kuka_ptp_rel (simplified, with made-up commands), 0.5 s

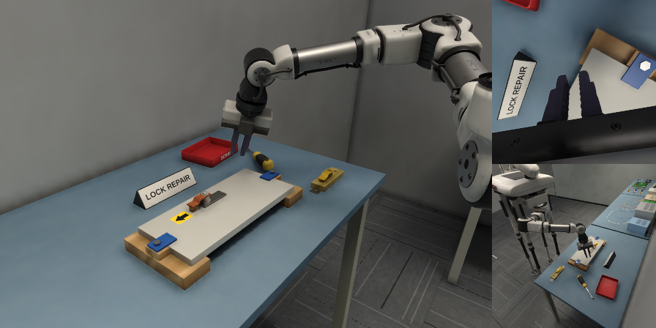R joints 55 108 -95 109 -90 68 -83, 788 -7 114, 33 -1 -94, -62 -76 -21, 14. Torso joints 589. Base. Camera 163 506 459, 68 -59 -43, -65 -76 1

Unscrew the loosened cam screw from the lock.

PTP_REL {A1 -12.00, A2 -1.74, A3 2.15, A4 -0.57, A5 4.73, A6 9.84, A7 24.48}
